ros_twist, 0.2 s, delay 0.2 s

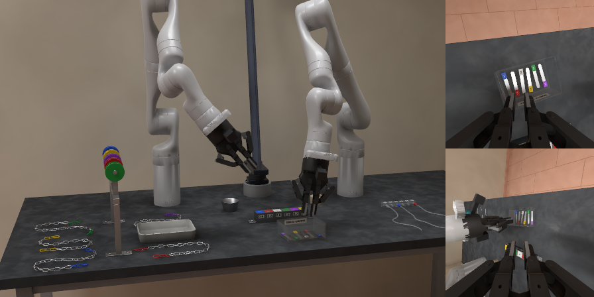R 437 -116 210, 15 63 -76, 17 -77 -61, 13. L 454 60 79, 18 -18 -97, -9 -98 17, 14. Camera 2021 -411 555, -97 14 -18, 14 99 -1

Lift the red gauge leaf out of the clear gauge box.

right_twist: {linear: {x: 0.000, y: 0.000, z: 0.000}, angular: {x: 0.00, y: 0.00, z: 0.00}}
right_gripper: {position: 0.013}
left_twist: {linear: {x: 0.009, y: -0.008, z: -0.088}, angular: {x: 0.27, y: 0.01, z: 0.42}}
left_gripper: {position: 0.014}
